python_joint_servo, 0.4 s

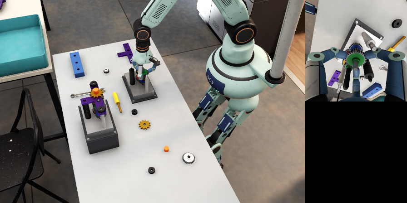R joints 19 22 116 4 34 -12, 392 -145 108, 0 0 -100, 98 -19 0, 45, tips 0 -31 132, 27 14 132, -25 15 132. Torso joints 275. Base. Camera 899 843 1147, -33 -58 -75, -87 49 1
arm.servo_j([0.338, 0.391, 2.032, 0.075, 0.592, -0.207])
arm.gripper.move(0.045)
arm.move_thumb(0.000, -0.031, 0.132)
arm.move_index(0.027, 0.014, 0.132)
arm.move_middle(-0.025, 0.015, 0.132)
torso.move(0.275)
base.move(0.000, 0.000, 0.000)

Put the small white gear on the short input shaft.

arm.servo_j([0.338, 0.385, 2.031, 0.074, 0.598, -0.206])
arm.gripper.move(0.052)
arm.move_thumb(0.000, -0.034, 0.134)
arm.move_index(0.030, 0.016, 0.135)
arm.move_middle(-0.029, 0.018, 0.135)
